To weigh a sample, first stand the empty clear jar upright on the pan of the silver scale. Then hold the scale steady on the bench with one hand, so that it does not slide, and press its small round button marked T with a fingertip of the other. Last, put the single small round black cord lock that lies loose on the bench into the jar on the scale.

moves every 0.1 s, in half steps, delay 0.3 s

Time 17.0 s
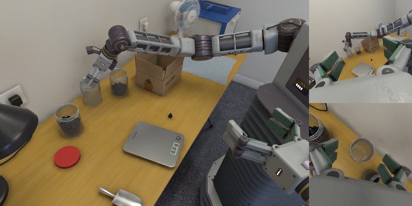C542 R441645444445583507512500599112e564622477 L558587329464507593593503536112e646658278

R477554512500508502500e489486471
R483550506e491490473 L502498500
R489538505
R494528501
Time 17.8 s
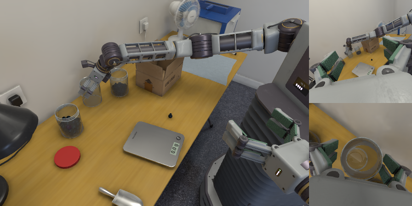C542 R433664447445583511519500598112e561617471 L558587329464507593593503536112e646658278

hold
hold
hold
hold
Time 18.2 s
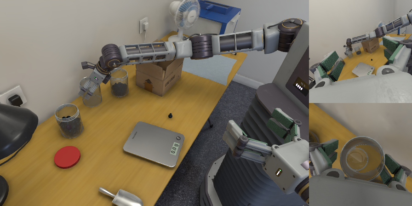C542 R433665447445583511519500598107e561618471 L558587329464507593593503536112e646658278

hold
hold
hold
hold
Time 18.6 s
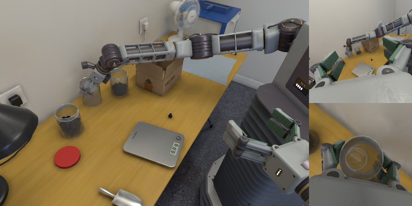C542 R433664447445583511519500598089e561618471 L558587329464507593593503536112e646658278

hold
R506494501
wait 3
R504476498498498500500
R509458495498496500500
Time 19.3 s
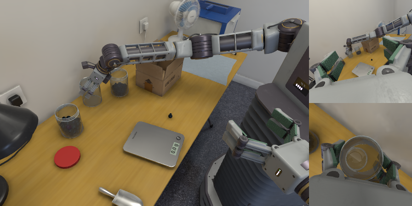C542 R433664447445583511519500598089e561618471 L558587329464507593593503536112e646658278

R528446481500492500500
R550450463500490500500
R567466448500488500500
R577482437500488500500
R581494432500490498500
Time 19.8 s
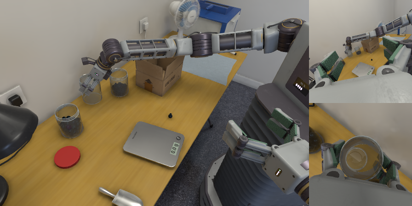C542 R436656444444583509515500599089e563618478 L558587329464507593593503536112e646658278

R583494432500490498500
R583496430500488498500
R583494432500488498500
R583494432498488498500
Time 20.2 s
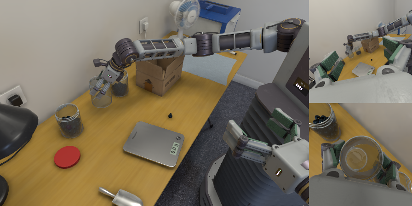C542 R452653431444583504507500600089e567623486 L558587329464507593593503536112e646658278

R583494432498490498500
R581494432500490500500
R581494430500488500500
R581496432500488498500
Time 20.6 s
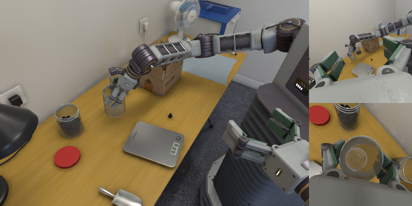C542 R469652417444583499499500600089e570627489 L558587329464507593593503536112e646658278

R581494432500490498500
R579496434500490500500
R577502437500490500500
R570512443500488498500
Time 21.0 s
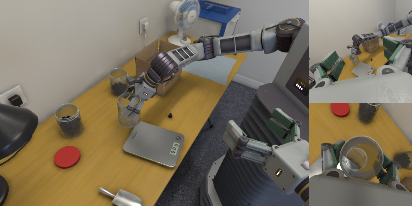C542 R484651404444583495492500600089e571629488 L558587329464507593593503536112e646658278

R559518452500488498500
R539524470498492500500
R521526486498494500500
R508518497
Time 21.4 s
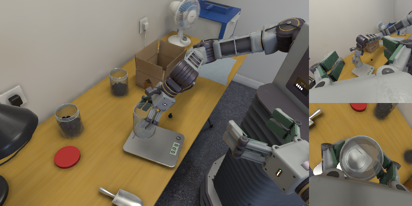C542 R502653389445583491483500599089e571633484 L558587329464507593593503536112e646658278

hold
hold
hold
hold
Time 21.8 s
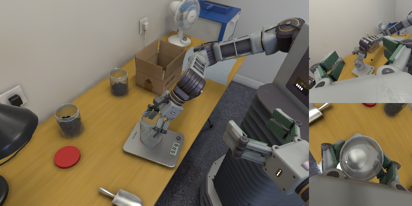C542 R505658386445583488480500598089e572635484 L558587329464507593593503536112e646658278

hold
R500496502
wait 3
R502500502
R502504502
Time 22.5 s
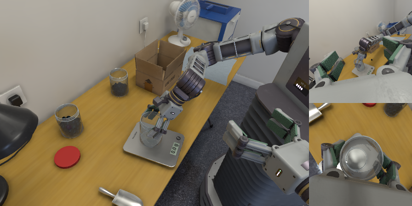C542 R505657386445583488480500598089e572635484 L558587329464507593593503536112e646658278

R502506502
R502506502
R502506502
R502506500
R502508500
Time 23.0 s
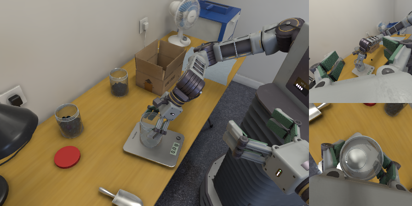C542 R505659386445583488480500598089e573635484 L558587329464507593593503536112e646658278

R502496502
hold
R500496502
hold
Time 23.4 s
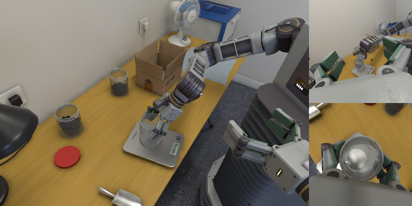C542 R505660386445583489480500598089e573635484 L558587329464507593593503536112e646658278

hold
hold
R502496500500500500523
hold
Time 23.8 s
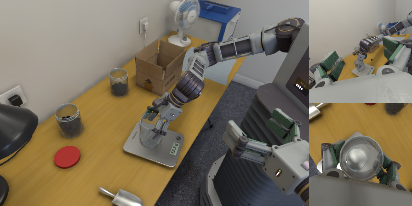C542 R505660386445583488480500598089e573635484 L558587329464507593593503536112e646658278

hold
R502498502
hold
hold
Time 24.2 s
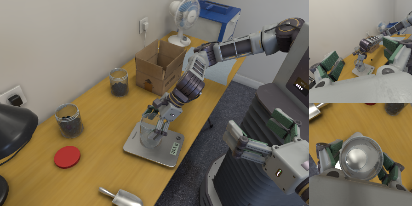C542 R505660386446583488480500598111e573635484 L558587329464507593593503536112e646658278

hold
hold
R518492506500494500500 L495512510496496496460
R533484511502486500500 L488530517491492491460
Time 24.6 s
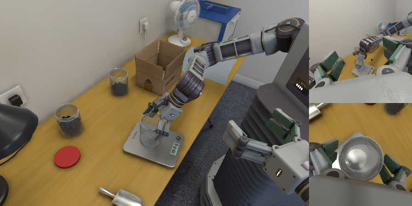C542 R505660386446583488480500598112e573635484 L558587329464507593593503536112e646658278

R552478519502478498500 L481550526487486487460
R568474525502472496500 L475564534483482484460
R578470526502466496500 L470576539480480482460
R580468528502464496500 L468580539478478480460e507492489
